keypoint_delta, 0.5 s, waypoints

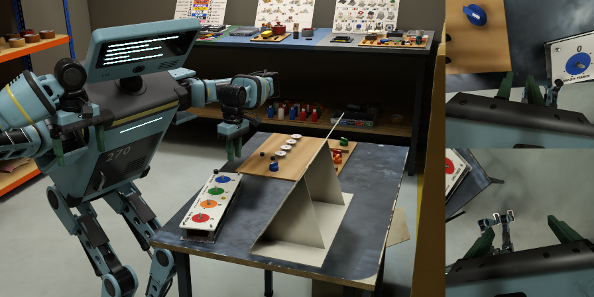R -382 512 1276, -1 100 0, -67 -1 -74, 109. L 11 700 1677, -1 100 0, -66 0 -75, 28. Base. Camera 776, -1 37 93, 100 4 0

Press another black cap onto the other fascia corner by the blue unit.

R500500500 L602521653505500497496500503 B500500500
